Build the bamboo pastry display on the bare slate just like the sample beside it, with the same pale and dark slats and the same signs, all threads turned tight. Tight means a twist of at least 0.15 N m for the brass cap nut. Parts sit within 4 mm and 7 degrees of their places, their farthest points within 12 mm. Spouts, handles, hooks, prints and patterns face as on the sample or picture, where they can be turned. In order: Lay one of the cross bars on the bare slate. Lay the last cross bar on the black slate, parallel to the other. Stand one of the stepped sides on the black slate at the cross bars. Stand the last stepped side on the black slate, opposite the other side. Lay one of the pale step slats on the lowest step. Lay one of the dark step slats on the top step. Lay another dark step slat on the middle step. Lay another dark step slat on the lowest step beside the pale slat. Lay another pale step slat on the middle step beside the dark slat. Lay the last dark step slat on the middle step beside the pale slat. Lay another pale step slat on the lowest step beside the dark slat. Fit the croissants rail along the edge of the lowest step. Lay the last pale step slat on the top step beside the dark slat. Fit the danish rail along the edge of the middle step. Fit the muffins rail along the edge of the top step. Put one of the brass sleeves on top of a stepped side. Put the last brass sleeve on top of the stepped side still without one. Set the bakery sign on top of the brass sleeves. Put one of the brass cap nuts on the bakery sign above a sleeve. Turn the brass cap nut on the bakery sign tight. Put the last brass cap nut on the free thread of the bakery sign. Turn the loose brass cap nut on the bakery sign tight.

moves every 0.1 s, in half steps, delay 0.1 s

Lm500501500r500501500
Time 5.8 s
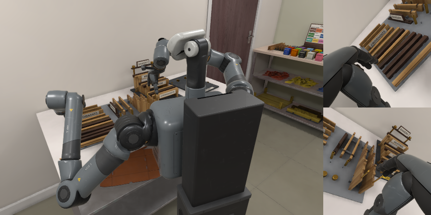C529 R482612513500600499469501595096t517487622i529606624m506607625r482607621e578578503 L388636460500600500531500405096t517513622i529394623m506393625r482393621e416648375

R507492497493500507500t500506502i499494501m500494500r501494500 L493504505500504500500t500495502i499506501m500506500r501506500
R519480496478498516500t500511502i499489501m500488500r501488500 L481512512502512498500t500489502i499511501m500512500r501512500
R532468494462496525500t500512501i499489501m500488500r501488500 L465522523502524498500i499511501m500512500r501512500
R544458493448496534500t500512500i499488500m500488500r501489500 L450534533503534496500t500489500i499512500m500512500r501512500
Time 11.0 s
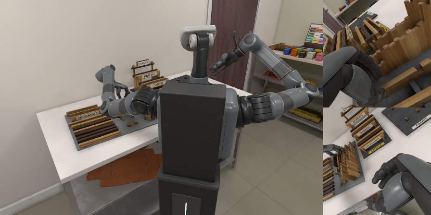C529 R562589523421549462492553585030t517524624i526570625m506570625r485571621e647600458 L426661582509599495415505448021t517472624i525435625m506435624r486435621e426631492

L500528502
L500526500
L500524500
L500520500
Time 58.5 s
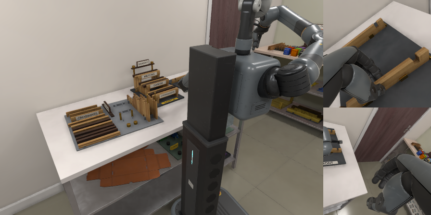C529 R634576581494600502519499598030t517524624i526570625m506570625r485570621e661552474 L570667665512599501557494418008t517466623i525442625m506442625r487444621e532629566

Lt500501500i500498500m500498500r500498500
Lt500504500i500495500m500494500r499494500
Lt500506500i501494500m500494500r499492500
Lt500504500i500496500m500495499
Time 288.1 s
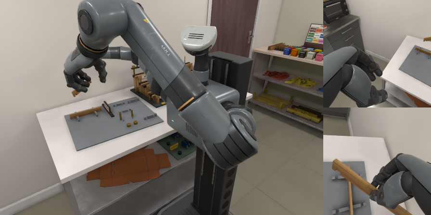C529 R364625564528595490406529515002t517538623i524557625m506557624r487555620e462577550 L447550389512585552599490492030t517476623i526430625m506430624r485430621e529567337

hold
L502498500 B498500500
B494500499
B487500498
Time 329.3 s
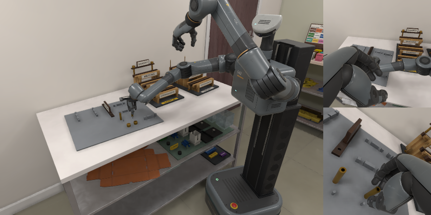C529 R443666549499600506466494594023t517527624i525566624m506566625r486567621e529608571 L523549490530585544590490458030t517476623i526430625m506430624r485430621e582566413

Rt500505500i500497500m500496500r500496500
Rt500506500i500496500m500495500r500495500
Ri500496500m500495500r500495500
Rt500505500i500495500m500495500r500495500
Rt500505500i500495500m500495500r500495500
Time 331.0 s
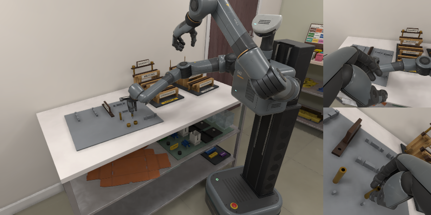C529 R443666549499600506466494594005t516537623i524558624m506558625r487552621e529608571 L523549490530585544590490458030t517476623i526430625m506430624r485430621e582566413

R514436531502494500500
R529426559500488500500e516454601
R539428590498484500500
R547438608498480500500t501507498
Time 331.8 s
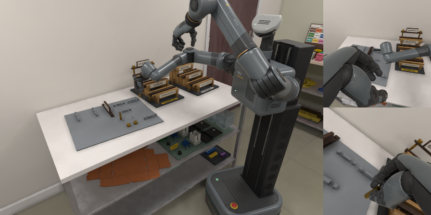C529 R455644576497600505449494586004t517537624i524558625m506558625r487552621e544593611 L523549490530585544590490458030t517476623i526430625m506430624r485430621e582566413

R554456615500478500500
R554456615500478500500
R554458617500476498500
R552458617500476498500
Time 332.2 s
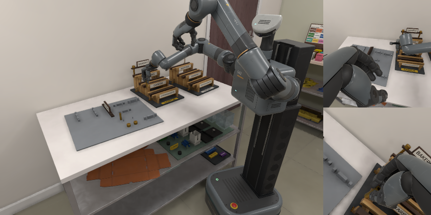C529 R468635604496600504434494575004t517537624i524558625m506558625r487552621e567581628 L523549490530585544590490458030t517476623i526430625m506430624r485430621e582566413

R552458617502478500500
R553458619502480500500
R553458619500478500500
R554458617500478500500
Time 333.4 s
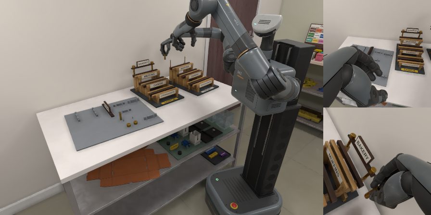C529 R503609679495600500406495535004t517537624i524558625m506558625r487552621e608568632 L523549490530585544590490458030t517476623i526430625m506430624r485430621e582566413

R544512595500482498500
R534534572500486498500
R520542543502492498500
R509538518
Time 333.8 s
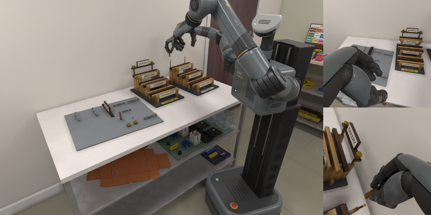C529 R512611699496600498402496521004t517537624i524558625m506558625r487552621e600572634 L523549490530585544590490458030t517476623i526430625m506430624r485430621e582566413

R503522505t501506498
R502506500t501504499i500497499
hold
R500498500500500500500
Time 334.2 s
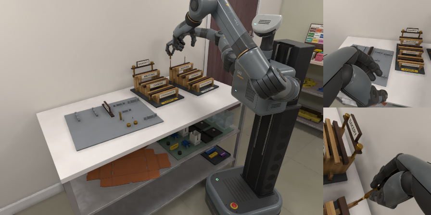C529 R513616701496600499402496520004t517537624i524558625m506558625r487552621e599573635 L523549490530585544590490458030t517476623i526430625m506430624r485430621e582566413

Rt501505498
hold
R500500500
R500504500
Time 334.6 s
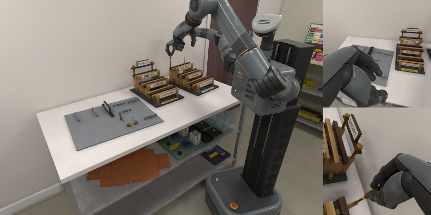C529 R513616701496600499402496520005t517537624i524558625m506557625r487552621e599573635 L523549490530585544590490458030t517476623i526430625m506430624r485430621e582566413

R500508500498500498500
R500510500
R500510500
R500510498
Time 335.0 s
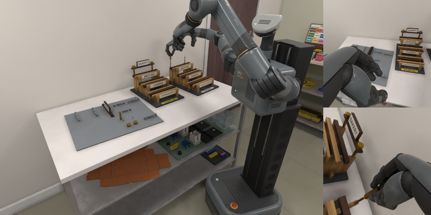C529 R513617701497600498402497520005t517537623i524558625m506557625r487552621e598573635 L523549490530585544590490458030t517476623i526430625m506430624r485430621e582566413

R502510498
R502506500
R500502500
hold
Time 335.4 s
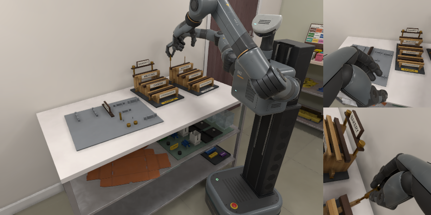C529 R513619701497600499402497520005t517537623i524558625m506557625r487552621e599573635 L523549490530585544590490458030t517476623i526430625m506430624r485430621e582566413

hold
R500516500
R500536500
R500550500
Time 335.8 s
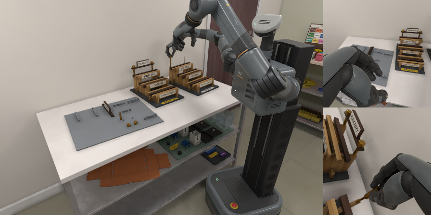C529 R513621701497600498402497520004t517537623i524558625m506557625r487552621e599573635 L523549490530585544590490458030t517476623i526430625m506430624r485430621e582566413

R500554500
R500548500
R500538500
R500522500
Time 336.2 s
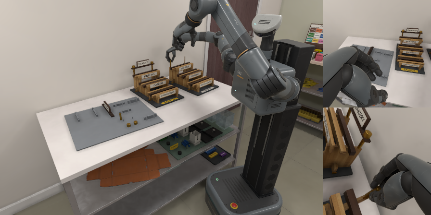C529 R513632701497600498402497520005t517536623i524558624m506557625r487552621e598574635 L523549490530585544590490458030t517476623i526430625m506430624r485430621e582566413

hold
hold
Rt500504499i500498499
Rt500501500i500499500m500499500
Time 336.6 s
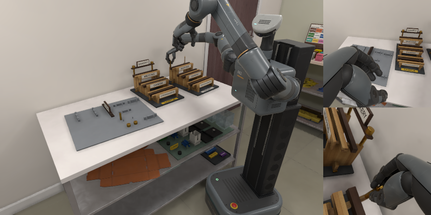C529 R513634701497600498402497520004t517536623i524558624m506557624r487552621e598574635 L523549490530585544590490458030t517476623i526430625m506430624r485430621e582566413

Rt500499500i500501500m500501500r500501500
Rt500499500i500502500m500502500r500502500
Rt500498500i500502500m500502500r500503500
Rt500497500i500503500m500503500r500503500
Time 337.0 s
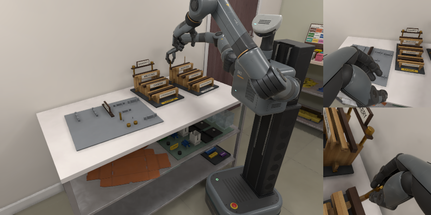C529 R513634701497600498402497520007t517535624i525559624m506558625r487553621e598574635 L523549490530585544590490458030t517476623i526430625m506430624r485430621e582566413

Rt500494500i501506500m500506500r499507500
Rt500494500m500506500r499509500
Rm500505500r499509500
hold
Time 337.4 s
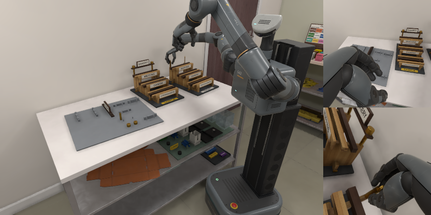C529 R513634701497600498402497520017t516530624i525564624m506563625r486560621e597574635 L523549490530585544590490458030t517476623i526430625m506430624r485430621e582566413

R500496498r500503500
R500480498
R499464496t500499500i500501500m500501500r500502500
R490452480500498500500
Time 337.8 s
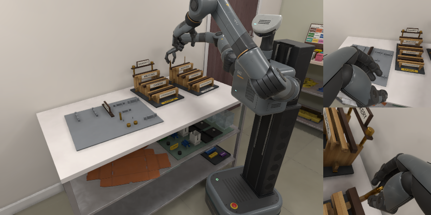C529 R513634701497600498402497520021t516528624i525565624m506566625r486566621e598574635 L523549490530585544590490458030t517476623i526430625m506430624r485430621e582566413

R477450454500494500500r500501500
R457466420500492500500
R444490395500490500500e523496499
R436506383500488500500
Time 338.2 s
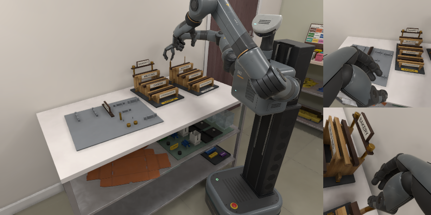C529 R508624692497600498401497517023t516527624i525566624m506567625r486567621e602572634 L523549490530585544590490458030t517476623i526430625m506430624r485430621e582566413

R436514385500488502500
R440520386500488502500
R438522383500488502500
R438522383500488500500
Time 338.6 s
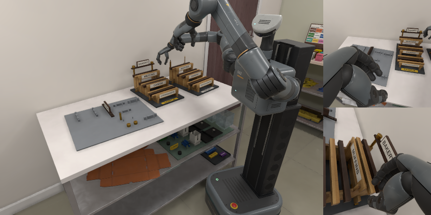C529 R494626667497600499400497508023t516527624i525566624m506567625r486567621e603571634 L523549490530585544590490458030t517476623i526430625m506430624r485430621e582566413

R438520383500488500500
R438520383500488502500
R440522384500488502500
R440522386500488502500
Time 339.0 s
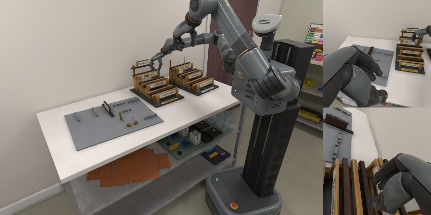C529 R481631642497600499400497500023t516527624i525566624m506567625r486567621e595571634 L523549490530585544590490458030t517476623i526430625m506430624r485430621e582566413

R440522386500488500500
R440520384498488500500
R442520386498490502500
R441522388500490502500
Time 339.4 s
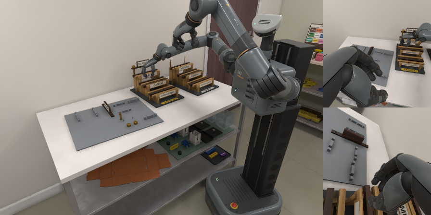C529 R468636617497600499400497491023t516527624i525566624m506567625r486567621e582574633 L523549490530585544590490458030t517476623i526430625m506430624r485430621e582566413

R440522386500488502500
R438522383500488502500e419522465
R440522386500490500500e419522457
R440518386500490502500
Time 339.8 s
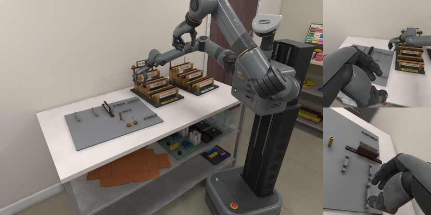C529 R456640596497600498401496484023t516527624i525566624m506567625r486567621e565580627 L523549490530585544590490458030t517476623i526430625m506430624r485430621e582566413

R442522386500488502500
R441522388500488502500
R440522386500490502500
R441526388502490502500
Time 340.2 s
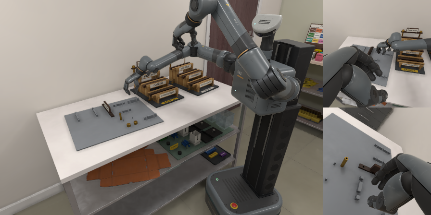C529 R443644571497600498403497475023t516527624i525566624m506567625r486567621e548586615 L523549490530585544590490458030t517476623i526430625m506430624r485430621e582566413

R444532395502490502500
R453538411500492502500
R463542431500494500500e465528421
R475542460500496500500e481522445
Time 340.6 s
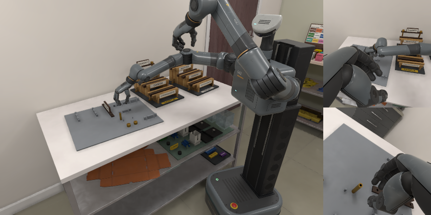C529 R430652545496600499406496467023t516527624i525566624m506567625r486567621e534594596 L523549490530585544590490458030t517476623i526430625m506430624r485430621e582566413

R488536481e488516469
R495522495500498502500e498510489
hold
hold
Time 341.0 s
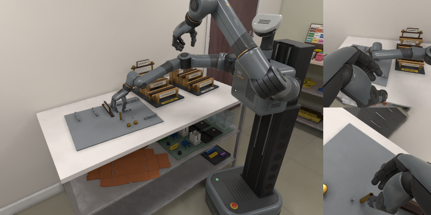C529 R427659539497600499406497465023t516527624i525566624m506567625r486567621e531598587 L523549490530585544590490458030t517476623i526430625m506430624r485430621e582566413

hold
R501510504500502500500
R501520506
R501526506
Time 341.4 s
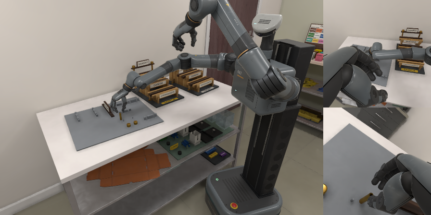C529 R426659539496600498406496465023t516527624i525566624m506567625r486567621e531598588 L523549490530585544590490458030t517476623i526430625m506430624r485430621e582566412

R500526502
R500524500
R500520498
R500512500
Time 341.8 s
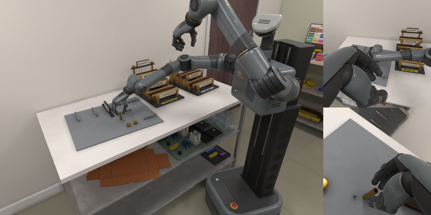C529 R426664540496600498406496466023t516527624i525566624m506567625r486567621e531601587 L523549490530585544590490458030t517476623i526430625m506430624r485430621e582566412

hold
hold
Rt500503500i500498500m500497500r500497500
Rt500505500i500496500m500495500r500495500
Rm500495500r500495500
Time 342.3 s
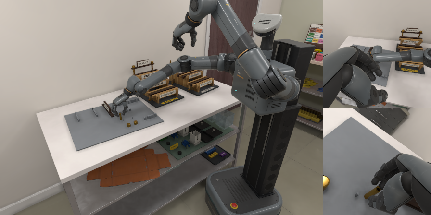C529 R426667540496600498406496466022t516528624i525566624m506566625r486567621e531602587 L523549490530585544590490458030t517476623i526430625m506430624r485430621e582566412

Rt500505500i500496500m500495500r500495500
Rt500504500i500496500m500495500r500495500
Rt500504500i500496500m500495500r500495500
Rt500504500i500496500m500495500r500495500
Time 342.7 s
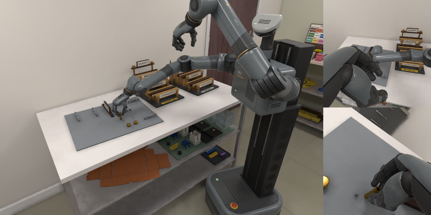C529 R426667540496600498406496466010t516534624i525561625m506560625r486560621e531602587 L523549490530585544590490458030t517476623i526430625m506430624r485430621e582566412

Rt500505500i500496500m500495500r500495500
Rt501500500i500495500m500499500r500495500
Rt501503499i500499499m500499499r500496500
Rt501507497i500498498m500498498
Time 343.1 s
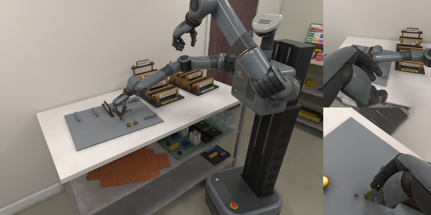C529 R426666540496600498406496466005t516536624i524558625m506556625r487554621e531602587 L523549490530585544590490458030t517476623i526430625m506430624r485430621e582566412

Rt501509497
Rt500506498i500498499m500498499
Ri500497500
hold
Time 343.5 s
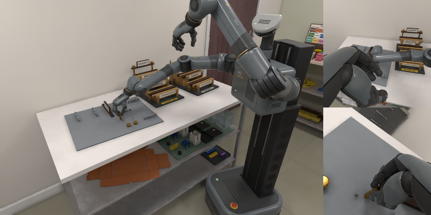C529 R426667540496600498406496466004t517537623i525558624m506556625r487552621e531602587 L523549490530585544590490458030t517476623i526430625m506430624r485430621e582566412

Ri500496499
hold
R500496500
R500480500
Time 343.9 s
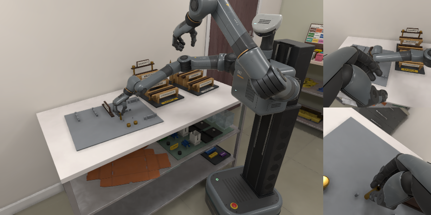C529 R426667540496600498406496466004t517537623i524558625m506556625r487552621e531602587 L523549490530585544590490458030t517476623i526430625m506430624r485430621e582566412

R505458505m500497499
R521440529502502500500t501506499
R537430557502504500500
R552436584500506500500t501507498i500496499e548450596
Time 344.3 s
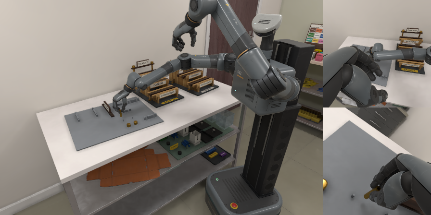C529 R428659542496600499406496466004t517537623i524558624m506556625r487552621e533598591 L523549489530585544590490458030t517476623i526430625m506430624r485430621e582566412

R563446601498506500500e561452600
R568460608498506500500e574458597
R569464610500506498500
R570468608500506498500
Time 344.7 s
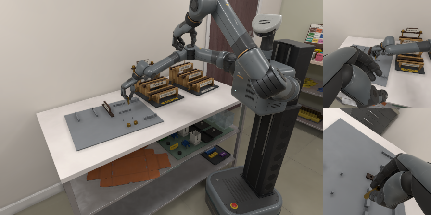C529 R440648563495600499405495471003t517537623i524558625m506556625r487552621e545588612 L523549490530585544590490458030t517476623i526430625m506430624r485430621e582566413

R571468611500508498500
R571470611500508498500
R571470613500506498500
R569468610500506498500
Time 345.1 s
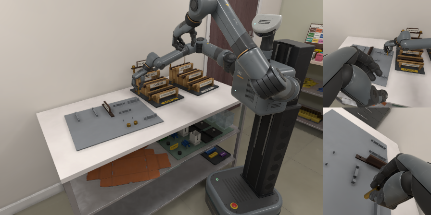C529 R455641586495600499403495476003t517537623i524558625m506556625r487552621e564580627 L523549490530585544590490458030t517476623i526430625m506430624r485430621e582566413

R569468610500508498500
R569468610500508498500
R569468610500510500500
R569470610500512500500
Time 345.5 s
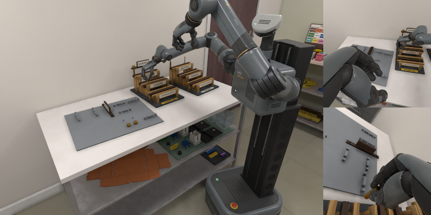C529 R470634609496600499402496481003t517537623i524558625m506556625r487552621e583574633 L523549490530585544590490458030t517476623i526430625m506430624r485430621e582566413

R571470613500514498500e576490505
R569468610500516498500e571494502
R569468610500518498500
R569470610500520498500
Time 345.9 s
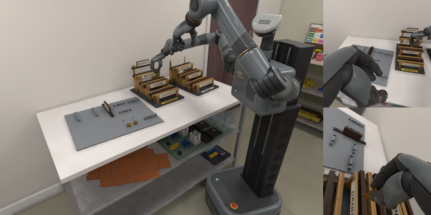C529 R483629630495600499401495489003t517537623i524558625m506556625r487552621e601570634 L523549490530585544590490458030t517476623i526430625m506430624r485430621e582566413

R568468608500522498500
R568468608500524500500
R570468608500524500500
R570468608500526500500
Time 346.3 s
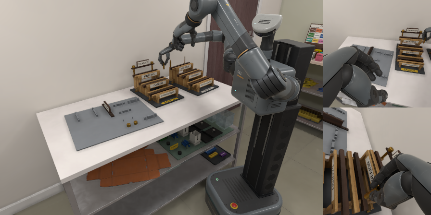C529 R500621656495600500400495507003t517537623i524558625m506556625r487552621e613569632 L523549490530585544590490458030t517476623i526430625m506430624r485430621e582566413

R570468608500528500500
R570470608500528498500t499506498
R570468608500528498500
R570468608500530500500
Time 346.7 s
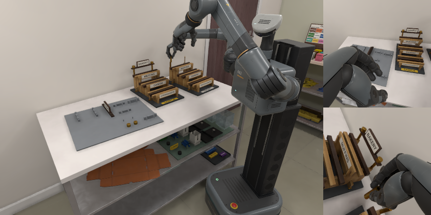C529 R515615680495600500404496527003t517537623i524558625m506556625r487552621e619568631 L523549490530585544590490458030t517476623i526430625m506430624r485430621e582566413

R568470608500530500500
R568470608500528500500
R568472608500528500500
R569484604500528500500
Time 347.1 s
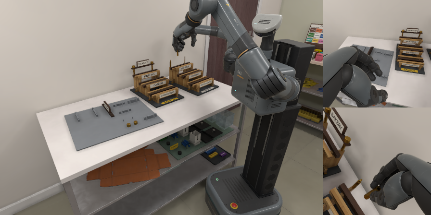C529 R530608703495600500412496547003t515537623i524557625m506556625r487552621e618569631 L523549490530585544590490458030t517476623i526430625m506430624r485430621e582566413

R565498599502526500500t502507498
R553520582502522500500
R540540563500518498500
R521546537500510498500
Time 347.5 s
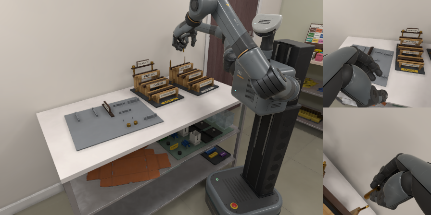C529 R543608724495600501422496562003t516537623i524557625m506556625r487552621e611571633 L523549490530585544590490458030t517476623i526430625m506430624r485430621e582566412

R507538516
R502522502
hold
hold
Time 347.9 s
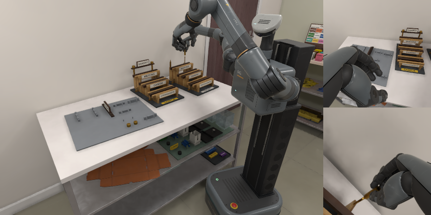C529 R546616729496600501425496566003t516537623i524557625m506556625r487552621e608573635 L523549490530585544590490458030t517476623i526430625m506430624r485430621e582566413

hold
R500500500502500500500
R500504500504500501500
R500508500505500503500
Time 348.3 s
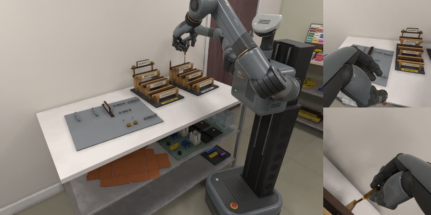C529 R546616729496600502425496566003t516537623i524557625m506556625r487552621e609573634 L523549490530585544590490458030t517476623i526430625m506430624r485430621e582566413

R500510498505500503500
R502510498504500503500
R500510500
R500510500
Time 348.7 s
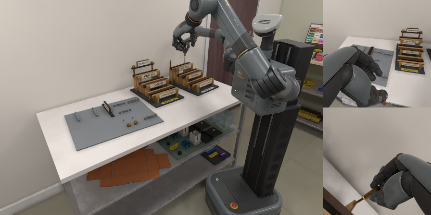C529 R546618729494600505425492566003t516537623i524557625m506556625r487552621e612573634 L523549490530585544590490458030t517476623i526430625m506430624r485430621e582566413

hold
R500502500
hold
hold
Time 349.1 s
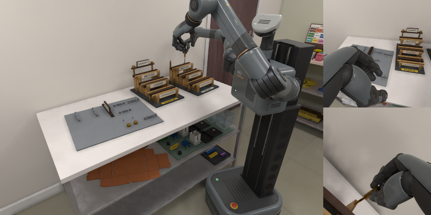C529 R546620729494600505425492566003t516537623i524557625m506556625r487552621e612573634 L523549490530585544590490458030t517476623i526430625m506430624r485430621e582566413

R500502500
R500518500
R500536498
R500548500
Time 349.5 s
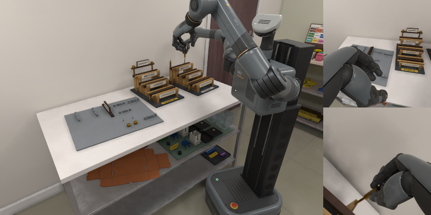C529 R546621729494600505425492566003t516537623i524557625m506556625r487552621e612573634 L523549490530585544590490458030t517476623i526430625m506430624r485430621e582566413

R500552500
R500546500
R500538500
R500522500
